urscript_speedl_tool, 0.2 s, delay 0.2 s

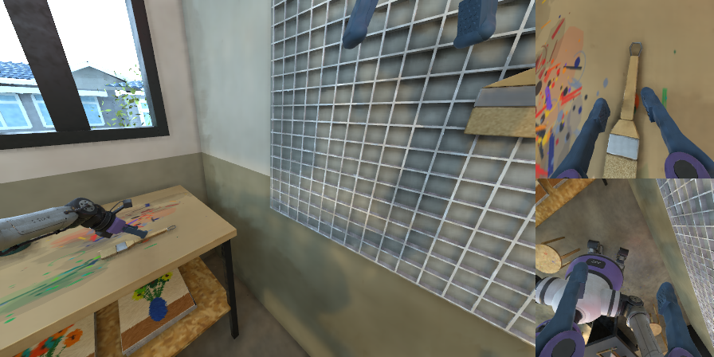R 144 -73 215, 0 100 0, 100 0 -2, 100. L -510 443 580, 27 77 58, 89 3 -45, 48. Camera 493, 0 36 93, 100 0 0

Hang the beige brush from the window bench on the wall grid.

speedl(in_tool([0.000, 0.000, 0.000, 0.00, 0.00, 0.00]), a=5) # right
rq_move(0) # right
speedl(in_tool([-0.023, 0.002, 0.065, 0.00, 0.00, 0.00]), a=5) # left
rq_move(133) # left
